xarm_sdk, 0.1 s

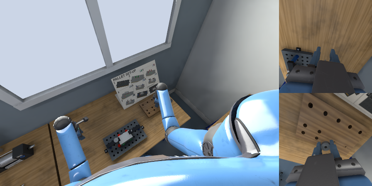R 508 -291 72, 0 0 -100, 80 -59 0, 29. L 397 303 121, -1 0 -100, 95 30 -1, 34. Base. Camera 100 -19 901, 55 -16 -82, -27 -96 0
right.set_servo_cartesian([508.4, -291.3, 71.8, 179.8, 0.1, 53.5])
right.set_gripper_position(265)
left.set_servo_cartesian([397.4, 302.6, 120.7, -179.6, -0.1, 107.5])
left.set_gripper_position(304)
base.move(0.0, 0.0, 0.0)

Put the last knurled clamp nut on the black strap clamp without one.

right.set_servo_cartesian([488.4, -259.8, 79.5, 179.9, -0.4, 72.0])
right.set_gripper_position(3)
left.set_servo_cartesian([397.4, 302.4, 120.4, -179.6, -0.1, 107.5])
base.move(0.1, 0.1, 0.0)
